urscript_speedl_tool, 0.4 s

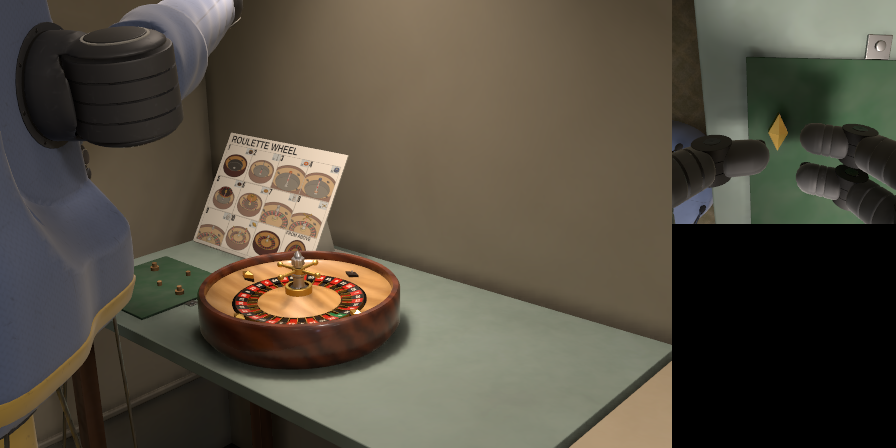R -549 670 1761, 9 99 8, 71 -12 69, 19, tips 0 -22 158, 15 20 160, -15 20 160. Base. Camera 716, -1 31 95, 100 3 0

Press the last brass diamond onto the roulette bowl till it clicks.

speedl(in_tool([0.002, -0.016, 0.088, 0.00, 0.00, 0.00]), a=5)
rq_move(223)
set_thumb([0.000, 0.000, 0.000])
set_index([0.000, 0.000, 0.000])
set_middle([0.000, 0.000, 0.000])
set_base([0.000, 0.000, 0.000])
